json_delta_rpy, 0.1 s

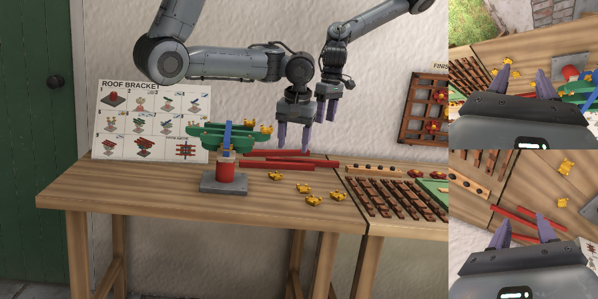R 224 -302 210, 0 1 -100, -11 99 1, 53. L 49 0 204, 9 -13 -99, 84 54 0, 53. Base. Camera -670 707 508, 79 -53 -32, -54 -84 7

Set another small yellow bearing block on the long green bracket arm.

{"left": {"position": {"x": -0.4, "y": -19.0, "z": -7.5}, "rotation": {"roll": -0.3, "pitch": 0.0, "yaw": -3.9}}}
